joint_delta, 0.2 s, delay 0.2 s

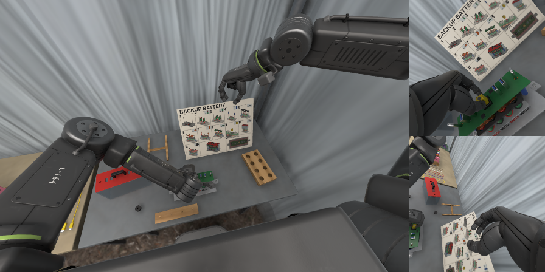R joints 129 61 -117 121 102 -51 13, 464 -164 470, 0 1 -100, 71 71 1, 21, tips 13 23 104, 20 56 105, 5 57 105, -8 34 55, -18 33 50. L joints 79 7 -132 114 26 -80 132, 373 -7 129, 1 0 -100, -100 1 -1, 1, tips 14 -29 104, 18 -49 106, 6 -38 53, -9 -36 47, -18 -35 43. Torso joints 870. Base. Camera 126 -16 752, 59 -12 -80, -19 -98 0

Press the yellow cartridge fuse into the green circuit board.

R500499500499500500500499t500500500i500499500m500499500r500500499l499501500 L496499498495497503500499t502481492i500520491m500500499r500500500l500500501 B500500500
